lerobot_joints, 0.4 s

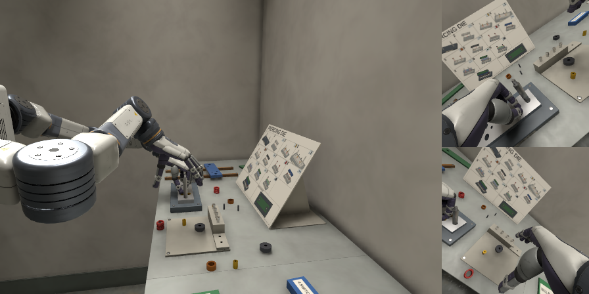R joints 81 18 -77 102 48 -91 73, 558 16 946, 1 0 -100, 100 9 1, 96, tips 15 -12 123, 21 106 124, 4 106 125, -13 107 122, -28 104 102. L joints 44 56 -50 105 55 -56 36, 578 240 832, 2 -20 -98, -98 17 -6, 0, tips 17 -40 125, 17 -51 125, 7 -45 63, -10 -43 56, -22 -41 51. Torso joints 622. Base. Camera 555 -724 1209, 16 96 -22, 99 -17 0
{"right_j1.pos": 81.2, "right_j2.pos": 18.5, "right_j3.pos": -77.3, "right_j4.pos": 101.7, "right_j5.pos": 47.5, "right_j6.pos": -91.2, "right_j7.pos": 72.7, "right_grip.pos": 100, "right_thumb_x.pos": 15.0, "right_thumb_y.pos": -12.1, "right_thumb_z.pos": 123.1, "right_index_x.pos": 21.1, "right_index_y.pos": 105.7, "right_index_z.pos": 124.2, "right_middle_x.pos": 4.0, "right_middle_y.pos": 106.3, "right_middle_z.pos": 125.3, "right_ring_x.pos": -12.5, "right_ring_y.pos": 106.7, "right_ring_z.pos": 121.6, "right_little_x.pos": -28.1, "right_little_y.pos": 104.4, "right_little_z.pos": 102.2, "left_j1.pos": 44.1, "left_j2.pos": 56.0, "left_j3.pos": -49.6, "left_j4.pos": 104.8, "left_j5.pos": 54.8, "left_j6.pos": -56.2, "left_j7.pos": 35.9, "left_grip.pos": 0, "left_thumb_x.pos": 17.0, "left_thumb_y.pos": -39.8, "left_thumb_z.pos": 124.8, "left_index_x.pos": 17.3, "left_index_y.pos": -50.7, "left_index_z.pos": 125.0, "left_middle_x.pos": 6.7, "left_middle_y.pos": -45.3, "left_middle_z.pos": 62.6, "left_ring_x.pos": -10.0, "left_ring_y.pos": -43.1, "left_ring_z.pos": 55.7, "left_little_x.pos": -21.7, "left_little_y.pos": -41.4, "left_little_z.pos": 50.7, "t1.pos": 621.8, "forward.pos": 0.0, "left.pos": 0.0, "turn_left.pos": 0.0}

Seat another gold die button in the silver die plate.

{"right_j1.pos": 81.2, "right_j2.pos": 18.0, "right_j3.pos": -77.4, "right_j4.pos": 100.5, "right_j5.pos": 47.7, "right_j6.pos": -90.9, "right_j7.pos": 72.1, "right_grip.pos": 100, "right_thumb_x.pos": 14.9, "right_thumb_y.pos": -12.0, "right_thumb_z.pos": 123.1, "right_index_x.pos": 21.1, "right_index_y.pos": 105.6, "right_index_z.pos": 124.3, "right_middle_x.pos": 3.9, "right_middle_y.pos": 106.3, "right_middle_z.pos": 125.3, "right_ring_x.pos": -12.6, "right_ring_y.pos": 106.7, "right_ring_z.pos": 121.6, "right_little_x.pos": -28.1, "right_little_y.pos": 104.3, "right_little_z.pos": 102.2, "left_j1.pos": 41.9, "left_j2.pos": 57.0, "left_j3.pos": -50.1, "left_j4.pos": 104.6, "left_j5.pos": 54.5, "left_j6.pos": -54.3, "left_j7.pos": 35.6, "left_grip.pos": 0, "left_thumb_x.pos": 15.8, "left_thumb_y.pos": -52.1, "left_thumb_z.pos": 120.9, "left_index_x.pos": 17.5, "left_index_y.pos": -43.7, "left_index_z.pos": 121.9, "left_middle_x.pos": 6.6, "left_middle_y.pos": -44.9, "left_middle_z.pos": 63.2, "left_ring_x.pos": -10.0, "left_ring_y.pos": -42.7, "left_ring_z.pos": 55.8, "left_little_x.pos": -21.0, "left_little_y.pos": -40.5, "left_little_z.pos": 51.6, "t1.pos": 620.4, "forward.pos": 0.0, "left.pos": -0.1, "turn_left.pos": 0.0}
